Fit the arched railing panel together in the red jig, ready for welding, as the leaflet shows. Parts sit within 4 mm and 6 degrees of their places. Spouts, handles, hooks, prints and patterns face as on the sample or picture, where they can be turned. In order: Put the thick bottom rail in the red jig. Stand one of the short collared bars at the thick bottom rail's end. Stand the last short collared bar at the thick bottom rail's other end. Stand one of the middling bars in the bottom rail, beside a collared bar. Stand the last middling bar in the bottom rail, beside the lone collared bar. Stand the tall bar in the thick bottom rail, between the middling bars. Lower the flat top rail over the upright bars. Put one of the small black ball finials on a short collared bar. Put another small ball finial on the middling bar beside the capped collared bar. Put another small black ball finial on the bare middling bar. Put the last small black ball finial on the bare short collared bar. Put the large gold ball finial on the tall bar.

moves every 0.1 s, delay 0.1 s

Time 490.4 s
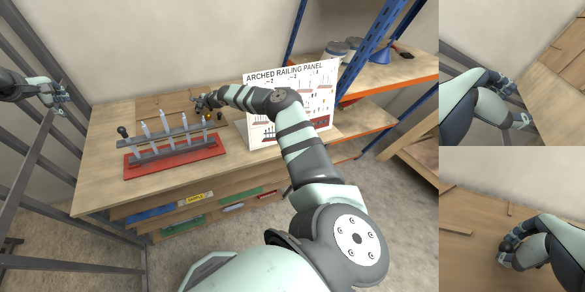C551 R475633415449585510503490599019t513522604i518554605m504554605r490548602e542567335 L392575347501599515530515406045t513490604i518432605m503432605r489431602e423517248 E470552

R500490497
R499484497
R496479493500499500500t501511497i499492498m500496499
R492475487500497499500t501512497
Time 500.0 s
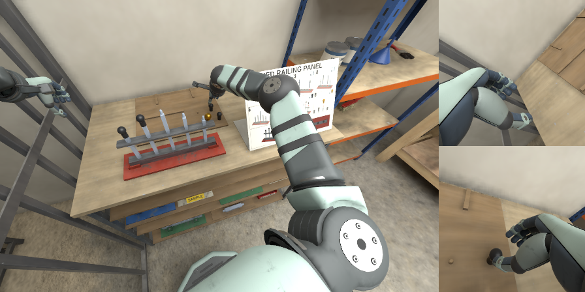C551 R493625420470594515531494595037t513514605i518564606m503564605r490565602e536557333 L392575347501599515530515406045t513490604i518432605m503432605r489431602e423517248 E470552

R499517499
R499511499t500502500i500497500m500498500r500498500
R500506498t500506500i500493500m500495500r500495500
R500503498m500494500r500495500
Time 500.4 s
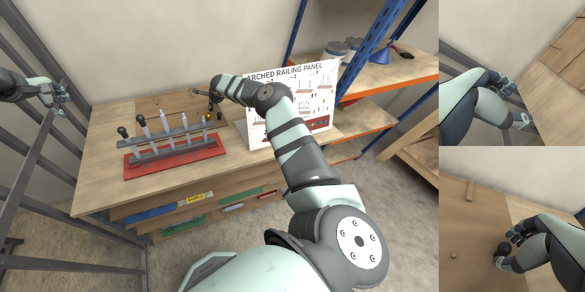C551 R492632421470594515531494595035t513515605i518563606m503564605r490564602e534562334 L392575347501599515530515406045t513490604i518432605m503432605r489431602e423517248 E470552

Rt500505500i500493500m500494500r500495500
Rt500505500i500493500m500494500r500495500
Rt500505500i500493500m500494500r500495500
Rt500505500i500497500m500494500r500495500
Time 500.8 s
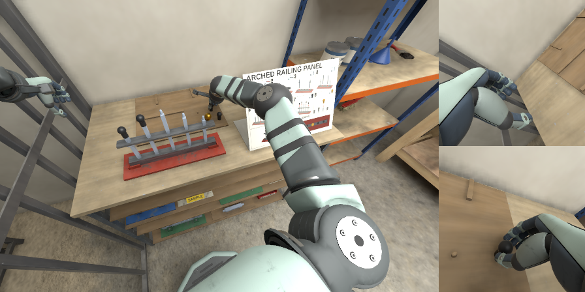C551 R492632421470594515531494595022t513521605i518555606m503556606r490557602e534563334 L392575347501599516530515406045t513490604i518432605m503432605r489431602e423517248 E470552

R500499498t500500499i499498499m500494500r500495500
Rt500505498i499494498m500499499r500494500
Rt501511497i499491497m501498498r500492500
Rt501515497i500490498
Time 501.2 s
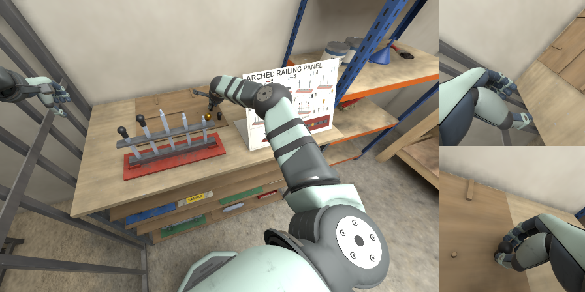C551 R492632421470594515531494595020t513520605i518553606m503553606r490551602e533563334 L392575347501599515530515406045t513490604i518432605m503432605r489431602e423517248 E470552

Rt501514497
Rm500497499
Ri499490497m500496499
R500496499
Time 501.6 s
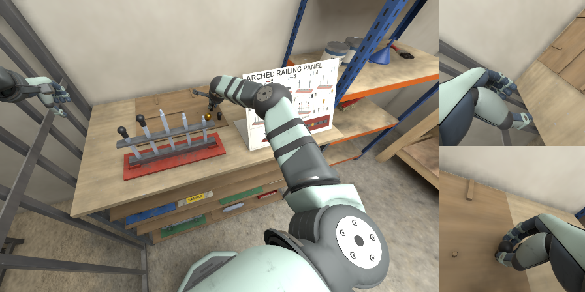C551 R492632421470594515531494595018t512522605i519553607m503554605r490546602e533563334 L392575347501599516530515406045t513490604i518432605m503432605r489431602e423517248 E470552

R500493498t502513497
R500487497t502514497
R500481495500499500500t502514496
R499474489500497500500i499490496
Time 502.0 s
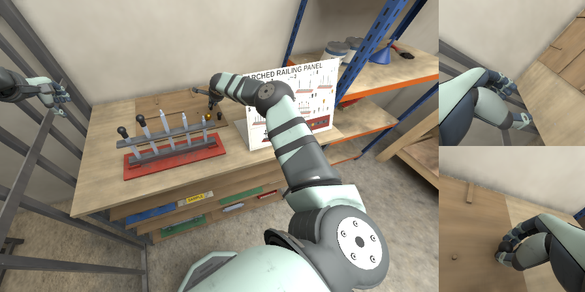C551 R492629420470594515530494595018t512522605i518553606m503553605r490546602e534561333 L392575347501599515530515406045t513490604i518432605m503432605r489431602e423517248 E470552

R497470483500495499500t502516496i499489496m500495498
R495467477500492499500i499488496e520479495
R494465471500489500500e525477494
R493465467500487500500t503516495
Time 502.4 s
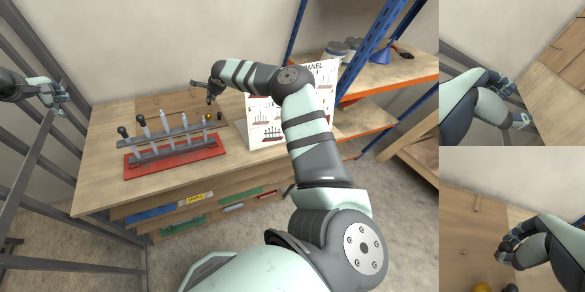C551 R490616412469594512521494598018t512522605i518553606m503553605r490546602e541551332 L392575347501599515530515406045t513490604i518432605m503432605r489431602e423517248 E470552

R492465465500487500500
R491466464500486500500
R490467463500486500500
R490469462500486500500
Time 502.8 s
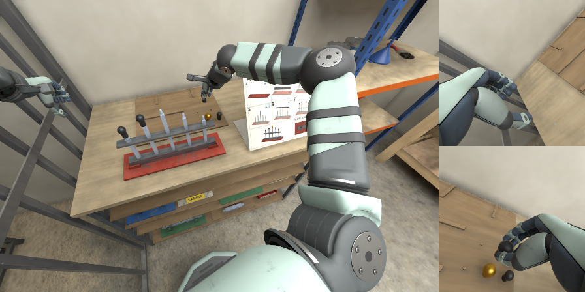C551 R486601397467594506500494600018t513522604i518553606m503553605r490546602e552540328 L392575347501599515530515406045t513490604i518432605m503432605r489431602e423517248 E470552

R489471461499485500500
R488473460499485500500
R486475459500486500500
R485477458500486500500
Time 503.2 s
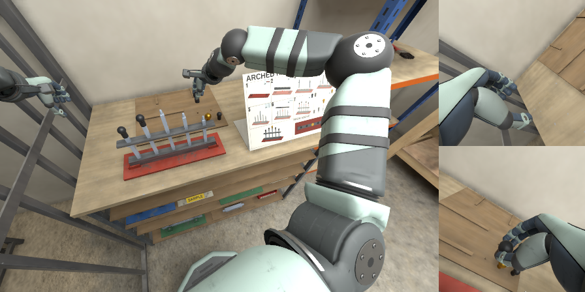C551 R480589380466594498478494597018t513522604i518553606m503553605r490546602e560533322 L392575347501599515530515406045t513490604i518432605m503432605r489431602e423518248 E470552

R485480458500486500500
R486483462500488500500e501494495
R487487467499491500500e498496497
R490491476499494500500
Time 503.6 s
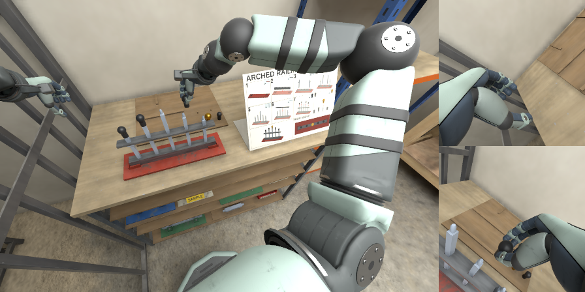C551 R474581363468594492459494591018t513522604i518553606m503553605r490546602e563529319 L392575347501599516530515406045t513490604i518432605m503432605r489431602e423518248 E470552

R494494484500496500500
R498497492
R500498497500499500500
hold
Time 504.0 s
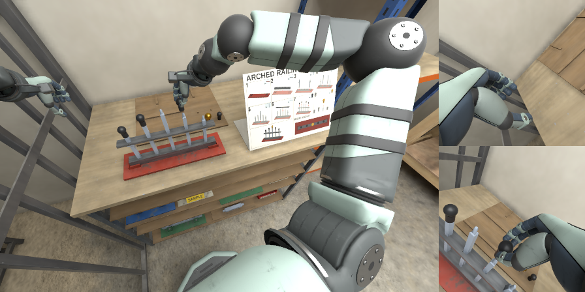C551 R472579357468594490455494589018t513522604i518553606m503553605r490546602e563528317 L392575347501599515530515406045t513490604i518432605m503432605r489431602e423518248 E470552

R500499499
hold
R500500499
R500501499
R501503499
